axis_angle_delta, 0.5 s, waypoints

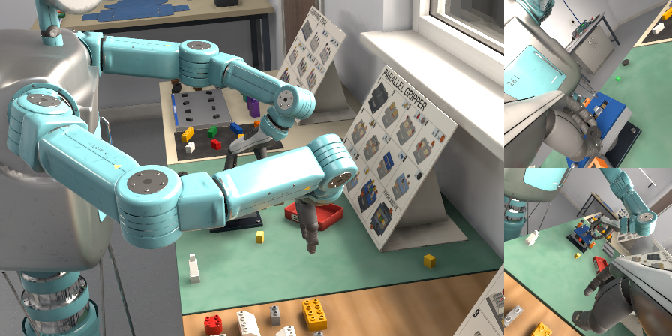R 524 -320 133, 0 0 -100, 2 100 0, 18, tips 15 24 124, 15 70 126, 6 43 74. L 460 32 90, -6 1 -100, 97 -24 -6, 17, tips 16 -30 124, 24 -62 125, 6 -62 125. Base. Camera 305 -1354 773, 11 90 -42, 99 -15 -6

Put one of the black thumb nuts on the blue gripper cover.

right position: 0.0 0.0 0.0; gripper: 1.8; thumb: 0.0 0.0 0.0; index: 0.0 0.0 0.0; middle: 0.0 0.0 0.0
left position: 0.0 0.0 -0.1; rotation: 0.00 0.00 -1.00 1.5; gripper: 2.1; thumb: 0.0 0.2 0.0; index: 0.0 -0.3 0.0; middle: 0.0 -0.3 0.0
base: 0.0 0.0 0.0
